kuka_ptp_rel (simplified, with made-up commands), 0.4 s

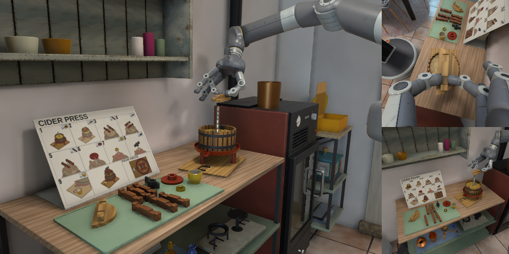R joints 35 65 45 50 -42 108 -58, 720 -59 257, -16 56 -81, 95 31 3, 8, tips 0 -18 159, 30 95 176, 0 14 161, -30 95 176. Torso joints 705. Camera -27 891 381, 68 -70 -20, -72 -70 0

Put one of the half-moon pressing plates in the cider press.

PTP_REL {A1 -9.70, A2 8.91, A3 -4.37, A4 -21.62, A5 -6.22, A6 13.43, A7 -8.66}
GRIP(0.0)
